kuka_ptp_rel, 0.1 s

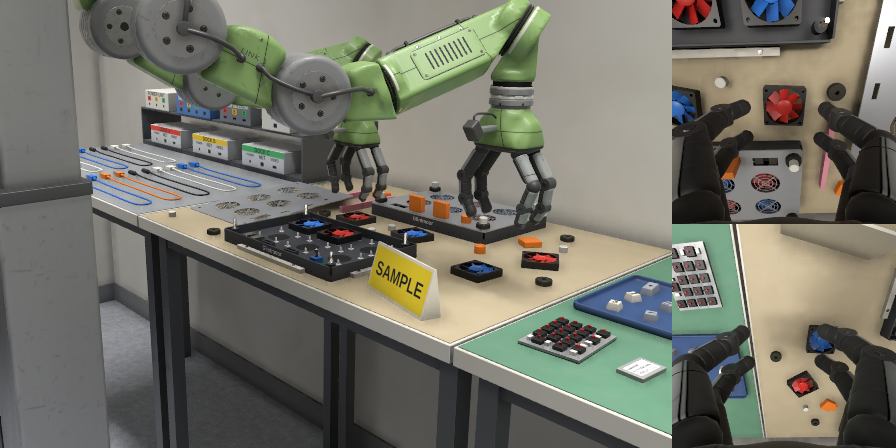R joints 23 -18 70 60 58 -145 -54, 451 -353 128, -1 0 -100, 0 100 0, 68, tips 19 -42 146, 18 42 146, -18 42 146, -18 -41 146. L joints -12 19 28 55 134 128 53, 579 88 67, 0 1 -100, 6 100 1, 68, tips 19 42 146, 18 -42 146, -18 -42 146, -18 42 146. Torso joints 753. Base. Camera -411 -953 382, 65 72 -26, 75 -67 1

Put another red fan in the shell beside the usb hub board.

R: PTP_REL {A1 -0.01, A2 0.13, A3 -0.09, A4 -0.09, A5 -0.04, A6 0.04, A7 -0.02}
L: PTP_REL {A1 0.02, A2 0.32, A3 -0.35, A4 -0.27, A5 0.28, A6 -0.45, A7 0.26}
L: GRIP(68.2)
